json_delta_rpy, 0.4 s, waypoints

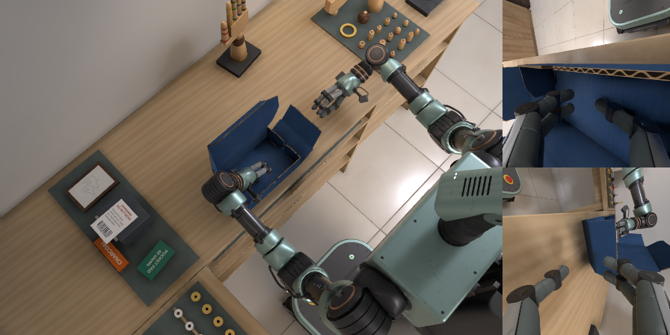R 519 -228 73, 10 90 -42, 13 40 91, 50, tips 0 -34 146, 12 33 146, -12 33 147. L 514 52 28, -4 -65 -76, 9 76 -65, 29, tips 0 21 142, 12 -25 146, -12 -25 147. Base. Camera 158 432 1402, 27 -26 -93, -71 -71 -1

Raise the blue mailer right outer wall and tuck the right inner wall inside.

{"right": {"position": {"x": 6.2, "y": 66.2, "z": -6.7}, "rotation": {"roll": 10.5, "pitch": -3.0, "yaw": 2.7}, "grip": 0.32, "thumb": {"thumb_x": 0.0, "thumb_y": 2.6, "thumb_z": 0.1}, "index": {"index_x": 0.0, "index_y": -2.7, "index_z": 0.5}, "middle": {"middle_x": 0.0, "middle_y": -2.2, "middle_z": 0.6}}, "left": {"position": {"x": -0.2, "y": 0.0, "z": -18.1}, "rotation": {"roll": -0.6, "pitch": 0.8, "yaw": 0.0}, "grip": 0.55, "thumb": {"thumb_x": 0.0, "thumb_y": 40.7, "thumb_z": 3.1}, "index": {"index_x": 0.0, "index_y": -0.6, "index_z": -0.4}, "middle": {"middle_x": 0.0, "middle_y": -0.7, "middle_z": -0.4}}, "base": {"forward": 0.0, "left": 0.2, "turn_left": 0.0}}
